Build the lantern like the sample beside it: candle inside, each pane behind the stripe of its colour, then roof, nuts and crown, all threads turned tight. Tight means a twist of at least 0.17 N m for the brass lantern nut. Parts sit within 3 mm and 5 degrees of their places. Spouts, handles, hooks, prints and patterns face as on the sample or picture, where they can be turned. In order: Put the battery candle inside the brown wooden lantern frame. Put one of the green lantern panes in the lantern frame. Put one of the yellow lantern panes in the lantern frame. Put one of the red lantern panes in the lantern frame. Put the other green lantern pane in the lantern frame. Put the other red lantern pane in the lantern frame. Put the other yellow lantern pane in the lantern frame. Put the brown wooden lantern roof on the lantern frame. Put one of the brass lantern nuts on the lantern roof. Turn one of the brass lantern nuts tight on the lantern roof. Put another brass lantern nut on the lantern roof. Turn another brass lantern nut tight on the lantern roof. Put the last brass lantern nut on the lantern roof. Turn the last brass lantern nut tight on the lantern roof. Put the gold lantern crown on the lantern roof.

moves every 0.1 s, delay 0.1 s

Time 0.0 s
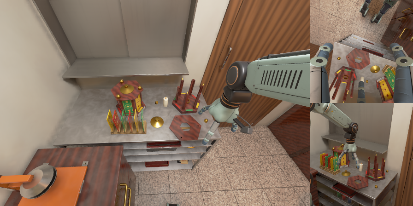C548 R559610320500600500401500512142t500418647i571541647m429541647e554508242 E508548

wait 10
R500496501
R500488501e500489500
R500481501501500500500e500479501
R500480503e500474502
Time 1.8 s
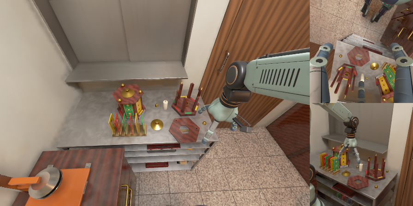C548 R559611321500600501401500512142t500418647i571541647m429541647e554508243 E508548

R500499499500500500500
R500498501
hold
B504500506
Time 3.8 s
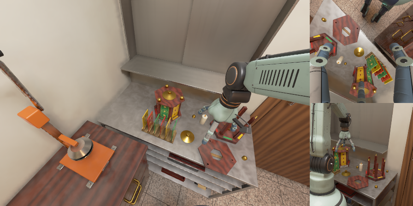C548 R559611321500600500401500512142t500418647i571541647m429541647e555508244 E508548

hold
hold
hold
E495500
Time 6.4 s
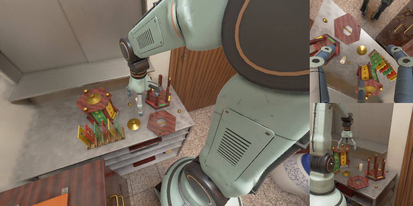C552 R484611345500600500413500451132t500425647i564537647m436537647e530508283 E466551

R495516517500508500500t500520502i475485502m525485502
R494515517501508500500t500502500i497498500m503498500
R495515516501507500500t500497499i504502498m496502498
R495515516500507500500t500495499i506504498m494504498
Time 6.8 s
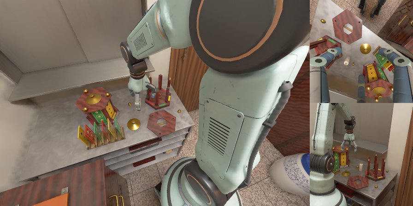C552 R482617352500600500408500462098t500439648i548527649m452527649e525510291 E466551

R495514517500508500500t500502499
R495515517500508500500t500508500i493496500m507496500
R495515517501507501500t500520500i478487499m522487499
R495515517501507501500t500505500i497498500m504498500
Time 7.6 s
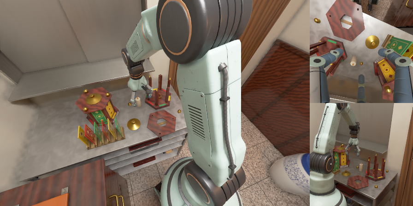C552 R477630367500600500401500484095t500443647i547527647m453527647e516518307 E466551

R495515517501507500500t500505500
R495515516500507500500i496498500m504498500
R495515516500508500500t500504500i496498500m503498500
R495515517500508500500t500503500i496498500m504498500
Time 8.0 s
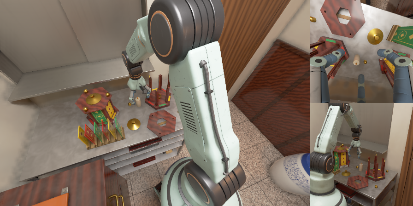C552 R475637374500600500400500496087t500447647i545526647m456525647e512524314 E466551

R495515517500507500500t500504500i496498500m504498500
R495515517501507500500t500504500i496498500m504498500
R495515516501508500500t500504500i496498500m504498500
R494515517500508501500t500505500i496497500m504498500
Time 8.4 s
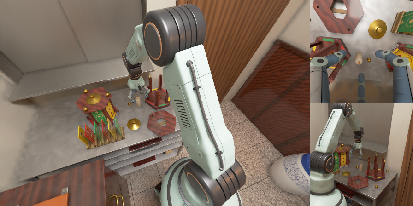C552 R473644382500600500400500507078t500452647i540523647m460523647e509530321 E466551

R494515517500508501500t500505500i495497500m505497500
R495515517501507500500t500506500i495497500m505497500
R495515517501507500500t500506499i496498499m505497499
R495515516500508500500t500506499i495497499m505497499
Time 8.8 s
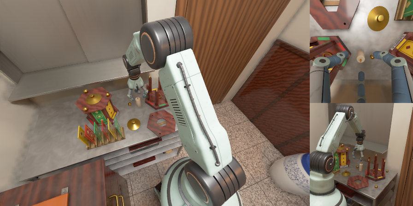C552 R470650389500600500402500519066t500458647i535520647m465520647e506537328 E466551

R495515516500508500500t500506500i496498500m504498500
R495515517501507500500t500505500i496498500m503498500
R497515513501505500500t500504499i495497499m505497499
R498515507500503500500t500512497i484491495m516491495
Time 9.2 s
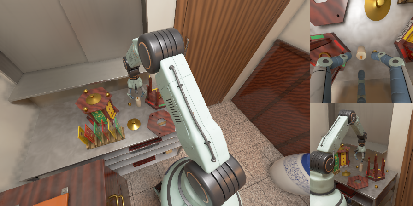C552 R468657396500600500405500530053t500465647i530517647m470517647e503545334 E466551

R499510503t500504499i495497499m505497499
Rt500497501i504502501m496502501
Ri508505503m492505503
hold
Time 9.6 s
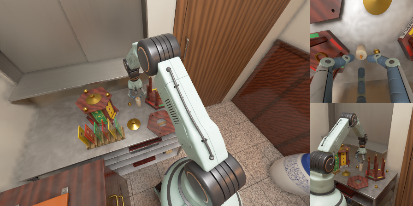C552 R467661398500600500405500532039t500471645i523513645m477513645e502549336 E466551

hold
R500510500m499500500
R500520500500501500500i499499499m501499499
R499527500t500501500i500499500m500499500
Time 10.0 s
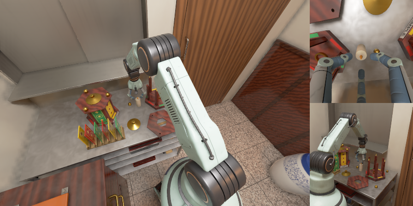C552 R467663399500600500405500532049t500467646i528516647m472516647e502549337 E466551

R499529500t500500501i499499500m501500500
R500531500t500504499i495497499m505497499
R500530500t500504500i496498500m504498500
R500525500t500504500i499499500m502499500
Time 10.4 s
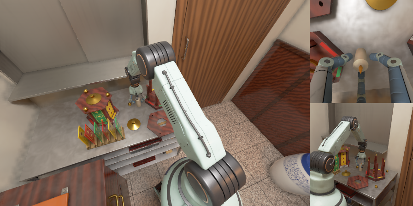C552 R467675398500600500406500533046t500468647i526515646m474515646e500557340 E466551

R500519500t500507498i492496497m508496497
R500510500t500504500i496498500m503498500
R500503500t500503501m502499501
Rt500502500i498499500m502499500
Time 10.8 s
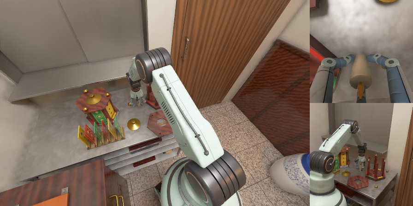C552 R467684398500600500406500533033t500474646i521512645m479512645e499562343 E466551

R500501500t500509496i488493494m512493494
Rt500516492i480488488m521488488
Rt500517492i479488488m521488488
Rt500516493i480488489m520488489
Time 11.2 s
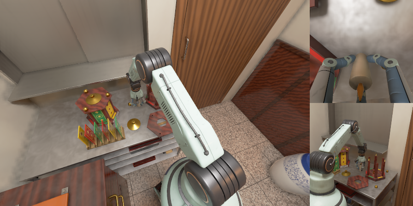C552 R467684398500600500406500533030t500476645i519511645m481512645e499562343 E466551

hold
R500498500
R500491500
R500481500
R500467500
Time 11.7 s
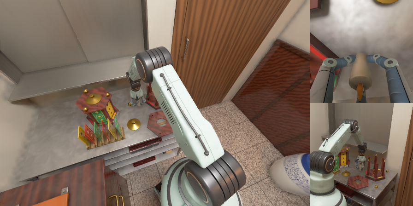C552 R467681398500600500406500533030t500476645i519511645m481511645e499561342 E466551

R500455499
R500450499
R501447500500500500500
R502447501
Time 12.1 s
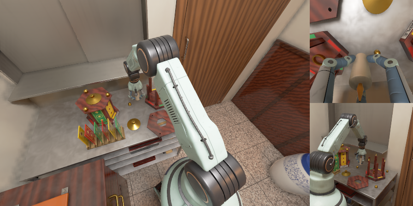C552 R467662398500600500406500533030t500476645i519511645m481511645e502550337 E466551

R505447502
R513451505500499500500
R523457509500498500500
R535468514500496500500
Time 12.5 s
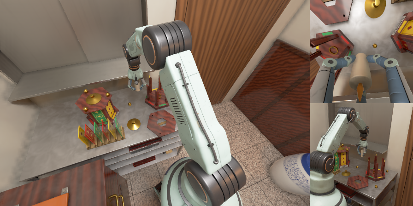C552 R471639400500600501405499532030t500476645i519511645m481511645e507539331 E466551

R543481518499495500500
R548493520499495500500
R548503520500496499500
R544516518500496499500
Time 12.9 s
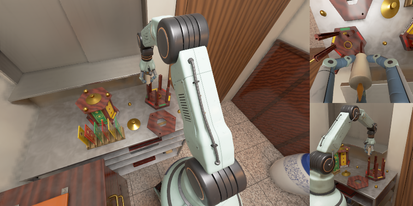C552 R490632408499600500403499526030t500476645i519511645m481511645e516536331 E466551

R537526515500496500500
R527535511
R516540507501499499500
R507544503501499499500
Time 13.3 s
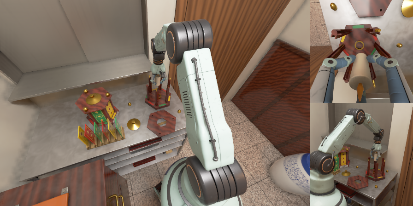C552 R504645414499600500402499521030t500476645i519511645m481511645e522540338 E466551

R502543501
R501543500
R500540500
R500531500
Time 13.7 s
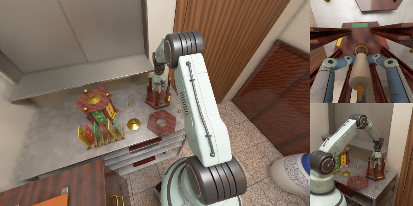C552 R505664414500600500402500521029t500476645i519511645m481511645e521549344 E466551

R500520499
R500509499
hold
hold
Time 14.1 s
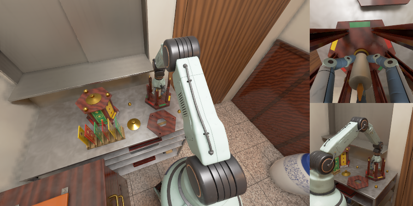C552 R505671414500600500402500521029t500476645i519511645m481511645e520554347 E466551

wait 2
R500501500499500500500
R499503500
R499505501498500499500
R500505501498500498500
